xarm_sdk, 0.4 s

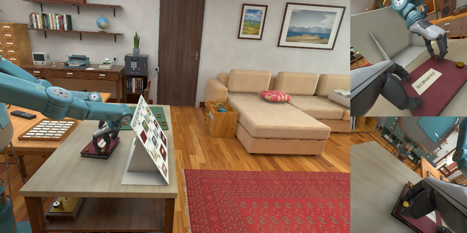R 493 -150 842, 0 0 -100, -76 65 0, 14, tips 15 31 125, 24 59 126, 7 60 126. L 552 -7 842, -21 -27 -94, -66 74 -6, 59, tips 18 -10 124, 21 -83 125, 5 -84 125. Base. Camera 293 -1109 1388, 49 79 -36, 86 -51 6
right.set_servo_cartesian([493.3, -150.3, 842.4, 179.9, 0.0, -130.7])
right.set_gripper_position(124)
right.move_thumb(15.4, 30.8, 125.0)
right.move_index(23.9, 59.2, 125.9)
right.move_middle(6.7, 60.4, 125.7)
left.set_servo_cartesian([551.7, -7.2, 841.8, -176.1, -19.7, -139.6])
left.set_gripper_position(519)
left.move_thumb(18.2, -10.2, 124.0)
left.move_index(21.2, -83.4, 125.5)
left.move_middle(5.1, -84.4, 125.2)
base.move(0.0, 0.0, 0.0)

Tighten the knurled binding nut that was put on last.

right.set_servo_cartesian([494.3, -150.4, 841.6, 179.9, 0.0, -139.2])
right.set_gripper_position(0)
right.move_thumb(16.4, 47.8, 119.9)
right.move_index(22.3, 51.6, 123.1)
right.move_middle(5.8, 54.1, 122.7)
left.set_servo_cartesian([550.2, -5.4, 835.0, -176.4, -19.7, -139.5])
left.move_thumb(15.3, -10.0, 124.1)
left.move_index(21.1, -83.6, 125.5)
left.move_middle(4.5, -83.3, 124.9)
base.move(0.2, 0.1, 0.0)
